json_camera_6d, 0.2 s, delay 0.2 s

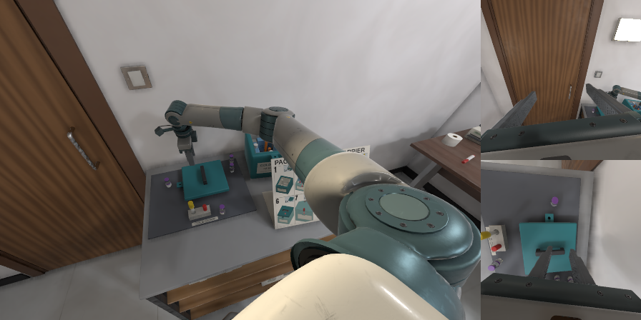R -221 -7 857, -2 59 80, -14 -80 59, 44. L -607 73 -55, -29 -44 85, 92 -39 12, 128. Base. Head -40 44. Camera 1570, 0 -72 -70
{"right": {"position": [-0.221, -0.007, 0.857], "rotation": [-0.989, 0.104, -0.102, -0.145, -0.797, 0.586], "gripper": 0.044}, "left": {"position": [-0.607, 0.073, -0.055], "rotation": [-0.276, -0.810, -0.517, 0.915, -0.386, 0.116], "gripper": 0.128}, "base": [0.000, 0.000, 0.000], "head": [-0.694, 0.768]}

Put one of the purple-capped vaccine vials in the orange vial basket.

{"right": {"position": [-0.332, 0.036, 0.846], "rotation": [-0.989, 0.104, -0.103, -0.144, -0.828, 0.542], "gripper": 0.044}, "left": {"position": [-0.607, 0.074, -0.055], "rotation": [-0.274, -0.811, -0.517, 0.916, -0.384, 0.116], "gripper": 0.128}, "base": [0.000, 0.000, 0.000], "head": [-0.694, 0.768]}
